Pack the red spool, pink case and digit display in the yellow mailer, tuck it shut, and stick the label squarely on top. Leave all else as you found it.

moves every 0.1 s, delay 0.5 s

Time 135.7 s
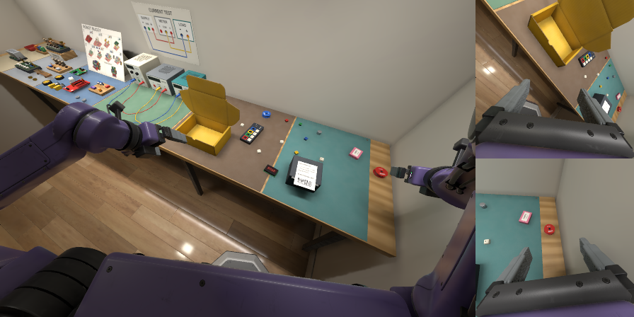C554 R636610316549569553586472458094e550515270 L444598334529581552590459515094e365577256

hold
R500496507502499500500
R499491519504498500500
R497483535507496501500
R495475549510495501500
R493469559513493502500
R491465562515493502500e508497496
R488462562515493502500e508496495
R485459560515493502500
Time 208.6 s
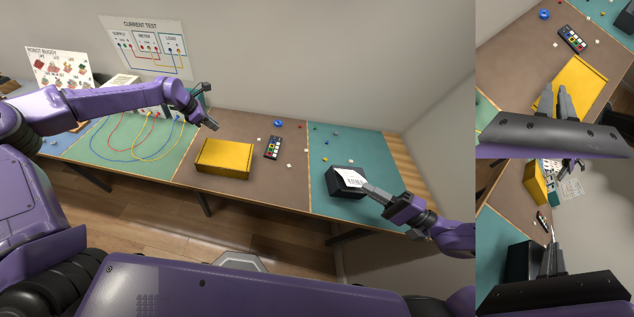C554 R595621313435512575502402518000e613533255 L475613372554582519533500406013e395549298

R434499526502501499500
R433499524
R432499522501501500500
R432499520501501500500
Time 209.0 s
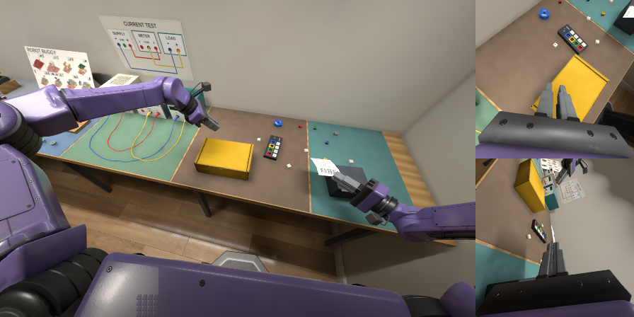C554 R574620323436511576503401516000e610533261 L475613372554582519533500406013e395549298

R431499518501501500500
R431499516501501500500
R431499515501501500500
R431499513502501500500
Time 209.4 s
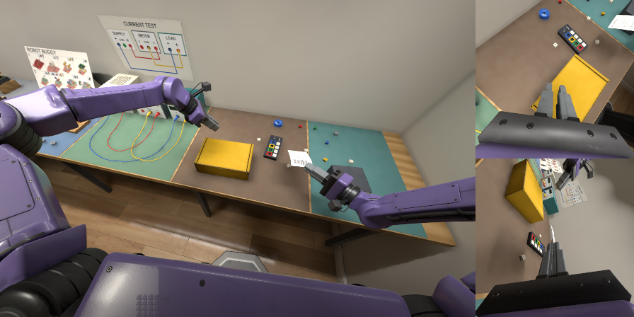C554 R555620331437510577502401515000e607535267 L475613372554582519533500406013e395549298

R430499512502501500500
R430498512
R430498511501502500500
R434498511
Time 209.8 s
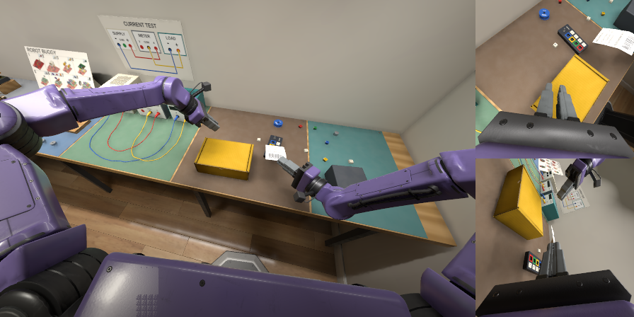C554 R532619337437509577502401514000e600539279 L475613372554582519533500406013e395549298

R439498510501502500500
R453498508
R467499506
R482499504501500500500
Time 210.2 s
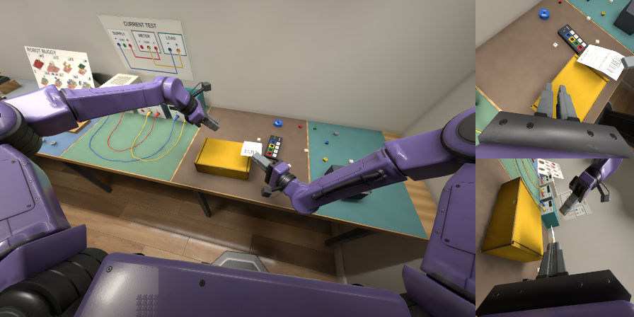C554 R509619341438508578502401512000e587543290 L475613372554582519533500406013e395549298

hold
hold
hold
hold
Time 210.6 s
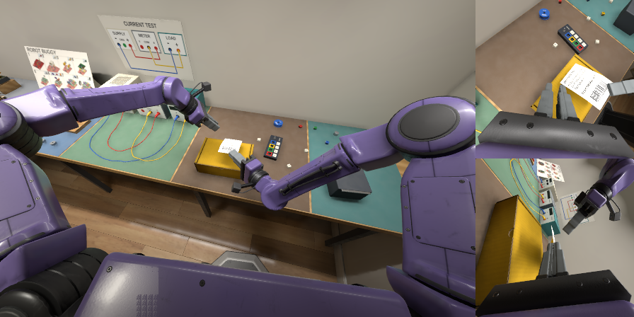C554 R489619344440508579502401511000e572547297 L475613372554582519533500406013e395549298

hold
R501506500 L504504498
R501513500 L510509497
R501523499 L521519493
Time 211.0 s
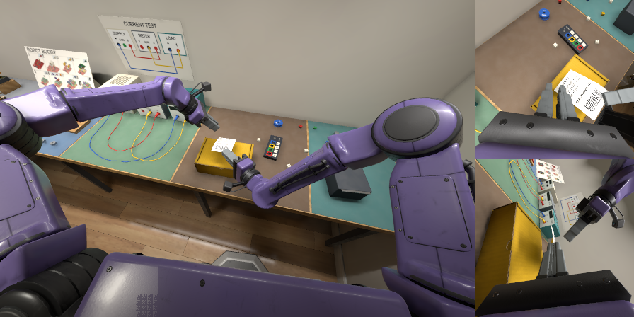C554 R484619345440507579502401510000e569548298 L475613372554582519533500406013e395549298

R501529500 L530528491
R501528500 L533538490
R501523500 L531542491
L521540493
R500506499 L511535496
L503526498
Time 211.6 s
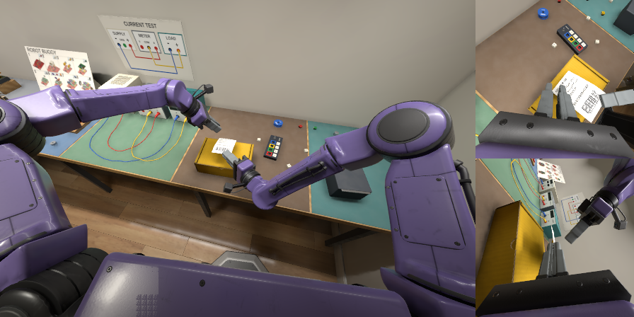C554 R485622345440507579502401510000e568551299 L478615372554582519533500406013e396549299

L500519499e504505504
L500511500
hold
hold
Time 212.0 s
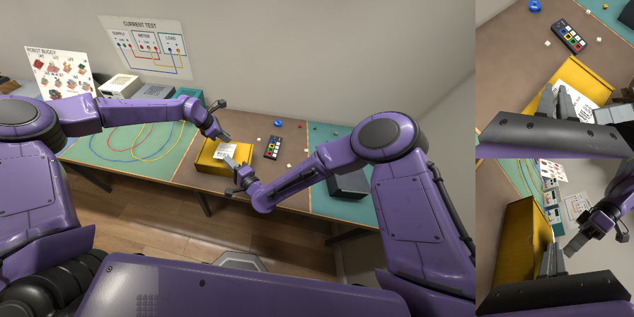C554 R485630345440507579502401510000e565557301 L488628369554582519533500406013e402552304

hold
R500499500500500500516
R500498499
R500497496
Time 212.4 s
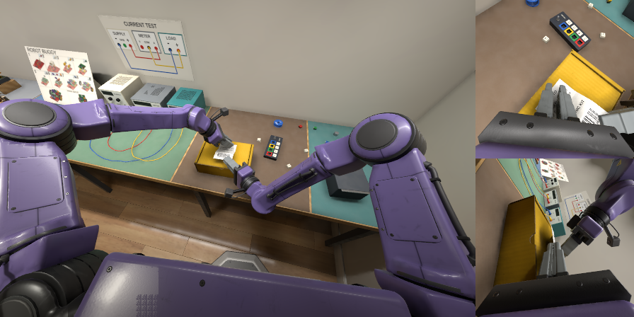C554 R485631346440507580502401510000e566558301 L489635369554582520533501406013e403555306

R499498491
R498496482499501501500
R498494475497502502500 L500505500
R503488476493505504500 L500497499
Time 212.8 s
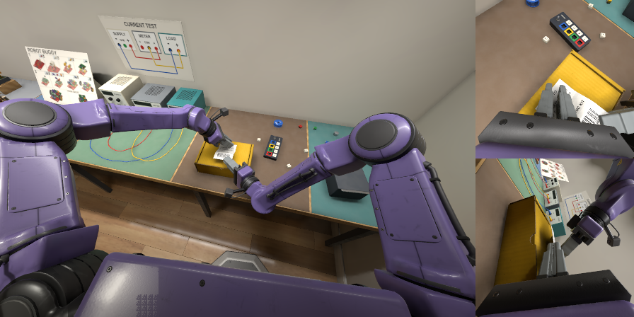C554 R485631346440507579502401510002e566558301 L489635369554582520533501406013e403555306

R509484482488507506500 L499490496
R515481488485509507500 L497488482
R516479489484509508500 L495491469
R517479489484510508500 L495502469
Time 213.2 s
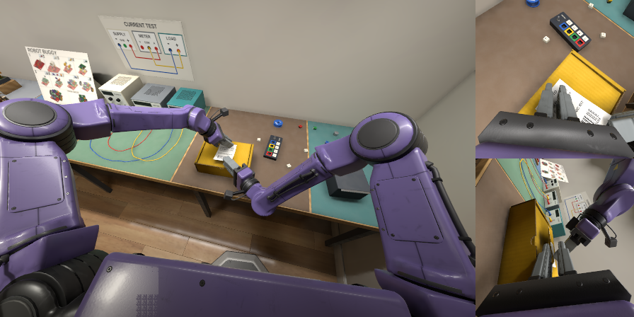C554 R485630343440507580502401511016e565557301 L489635369554582520533501406013e403555306

R516480490485509508500 L496511480
R513485493487508507500 L498514492
R509490496491505505500 L499511499
R505494497495503503500 L500507500
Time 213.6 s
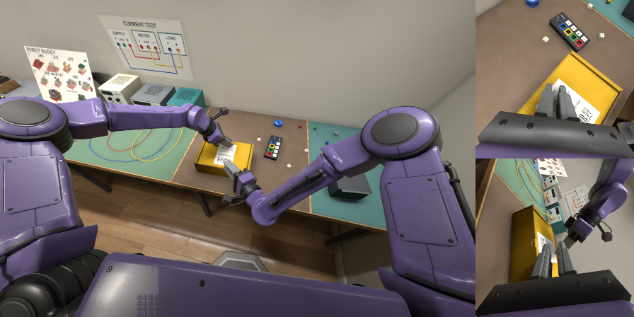C554 R487625335445513582509403521016e569553299 L488633367554582519533500406013e402553304

L500505499
L500505499499500500500
hold
hold
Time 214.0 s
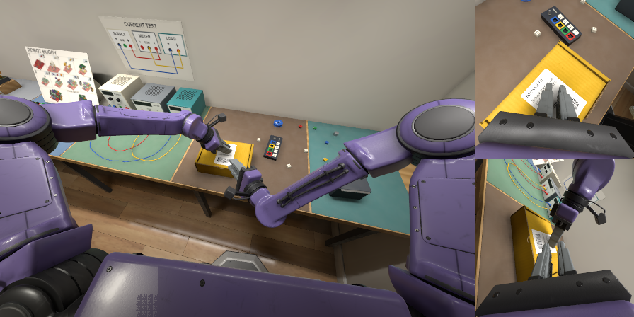C554 R492619333452523585520409536016e578547296 L487634360554582520533501406013e399551302

hold
R500500501
hold
R500500503
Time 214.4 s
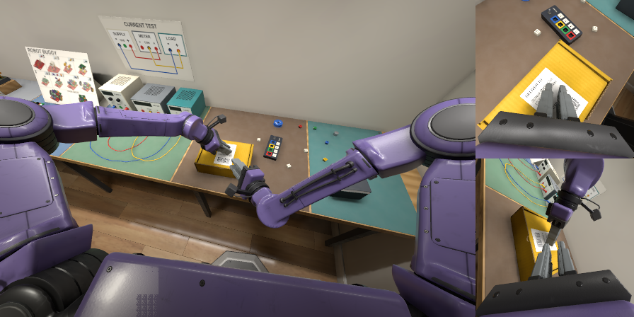C554 R493617332454526585524411540016e580546295 L487635360554582520533501406013e399551303

hold
hold
R500500501499500500500
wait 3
L500495499
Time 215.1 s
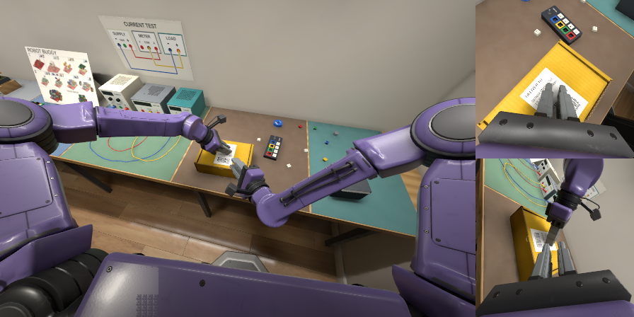C554 R493617332454526585524411539016e580546294 L487635360554582520533501406013e399551302

L499487495
L496486482
L494492468
L494505469e492489489
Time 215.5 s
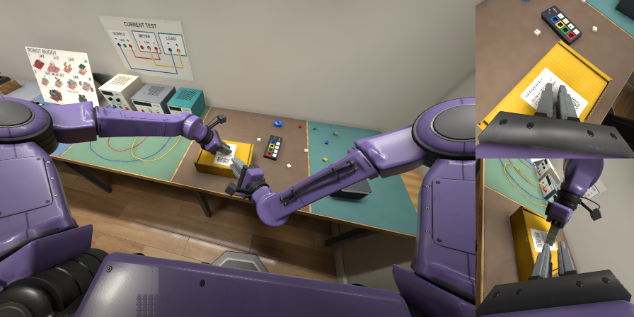C554 R493617332454526585524412540016e580546294 L487635360554582520533501406013e399551302

L496514479
L499516492
L500513498
hold
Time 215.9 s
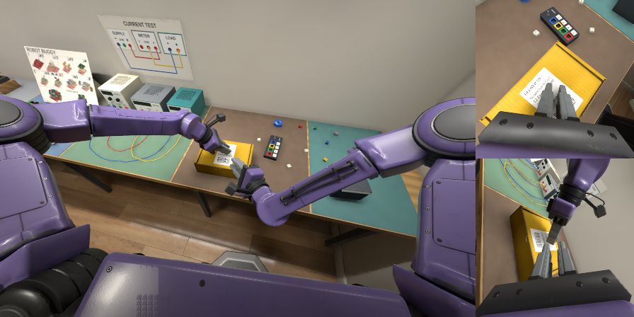C554 R493617332454526585524412540016e580546294 L486632354554582519533500406013e396549299

hold
hold
hold
L500500499
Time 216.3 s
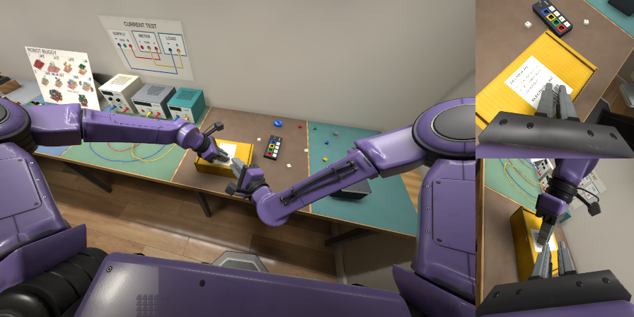C554 R493617332454526585524412540016e580546294 L485635350554582519533500406013e396547298

L500493499
L500480499
L500468500
L500471500
hold
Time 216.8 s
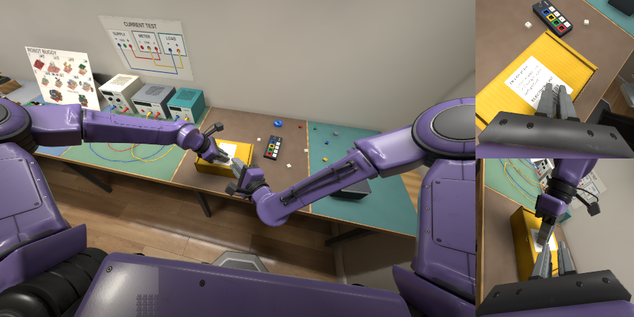C554 R493617332454526585524412540016e580546294 L485635350554582520533501406013e396548298

hold
hold
hold
hold
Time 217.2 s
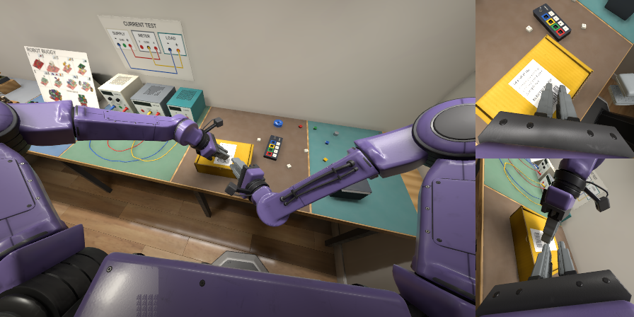C554 R493617332454526585524412540016e580546294 L485629349554582519533500406013e395546296

R500496501500500500540 L496497499500500500540
R501491504500500500540 L491493499500500500540
R502484509500500500540 L481486499500500500540
R502479512500500500524 L472480498500500500537
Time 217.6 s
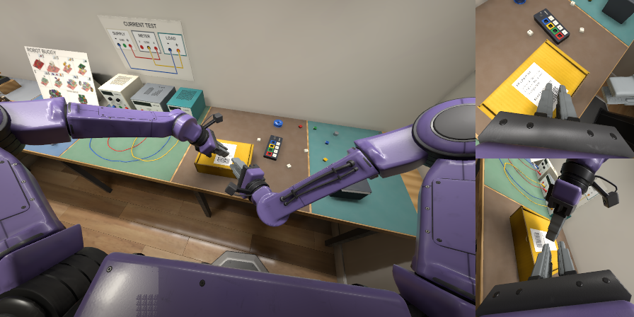C554 R493617332454526585524412540016e580546294 L485626349554582519533500406013e394545295

R502479512 L462473497
R501482509 L456469496
R501489505 L456469497e470507465
L461472497
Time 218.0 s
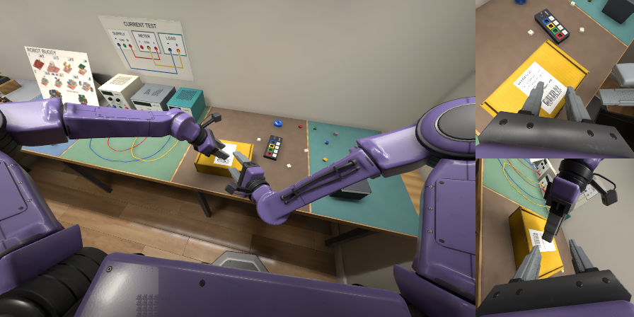C554 R493616333454526585524412540069e581546293 L483625349554582519533500406053e393545294

L470478498
L480485498
L489492499
hold
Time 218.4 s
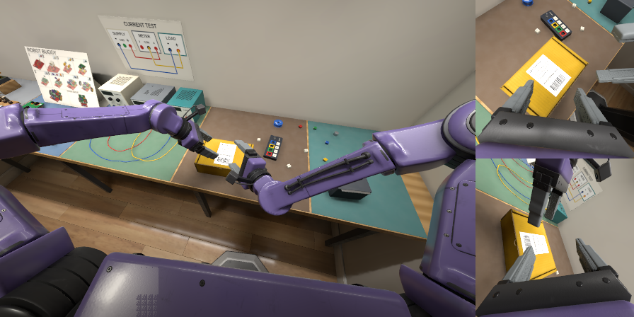C554 R494609336454526585524412540080e584542290 L471616349554582520533500406080e383547285

hold
hold
hold
R500500500
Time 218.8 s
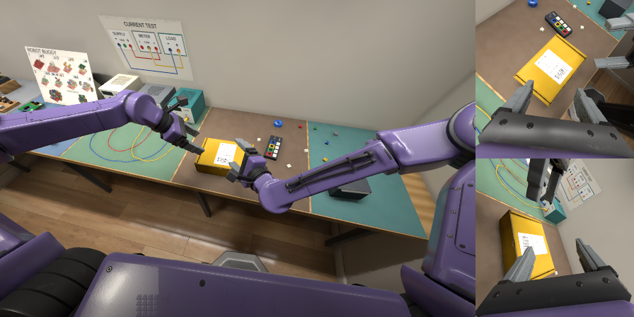C554 R494608337454526585524412540080e585542290 L461609348554582519533500406080e376549276

hold
R500500499
hold
hold
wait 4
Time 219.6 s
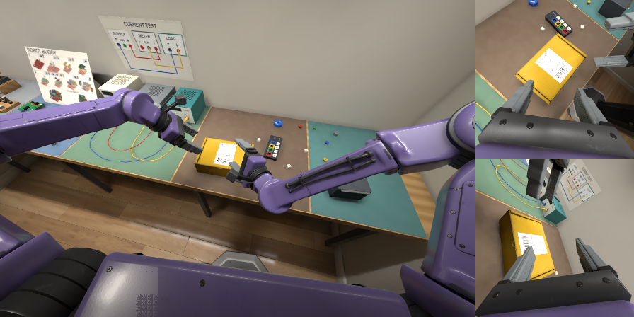C554 R494609337454526585524412540080e585542290 L461609348554582519533500406080e376550275

hold
hold
hold
hold
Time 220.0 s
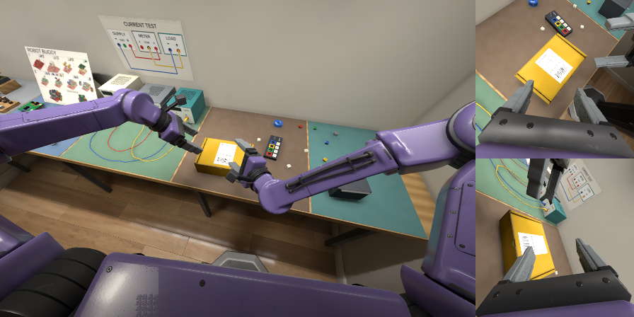C554 R494609337454526585524412540080e585542290 L461609348554582519533500406080e376550275

hold
hold
hold
hold
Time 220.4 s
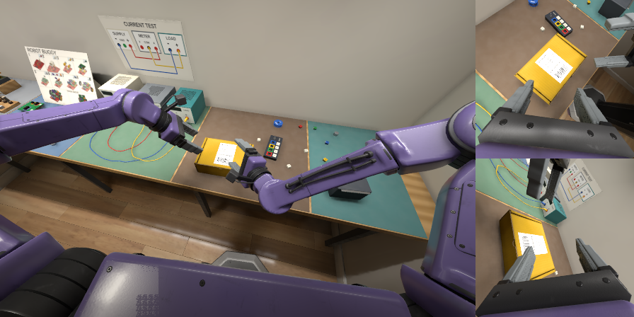C554 R494609337454526585524412540080e585542290 L461609348554582519533500406080e376550275

done
